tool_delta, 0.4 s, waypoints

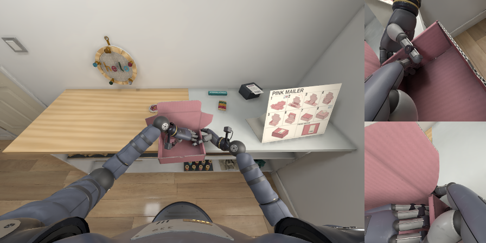R 71 575 372, -95 32 4, 13 26 96, 96, tips 16 -14 122, 24 106 124, 6 106 125, -10 40 63, -21 39 59. L 15 615 343, 2 100 1, -99 2 -15, 96, tips 15 29 113, 21 -125 112, 3 -121 116, -12 -124 110, -29 -120 90. Base. Head 0 50. Camera 632, 0 77 64, 100 0 0

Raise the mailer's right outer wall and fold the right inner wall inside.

R503500511501502500500t497503501i500500500m499499500r501500510l500500500 L498491500498501502500t500501500i501495496m503485492r500500500l500500500 B500500500 E501500
